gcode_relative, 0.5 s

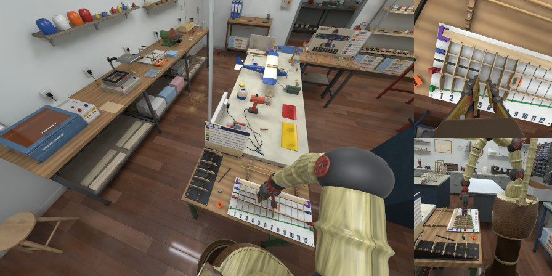R 450 110 105, 0 -1 -100, 56 -83 0, 17. Base. Camera 40 238 1040, 51 36 -78, 58 -82 0

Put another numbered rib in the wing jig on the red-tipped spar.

G91 G1 X-5.2 Y104.7 Z2.8 A0.1 B-0.3 C19.7 S17.0
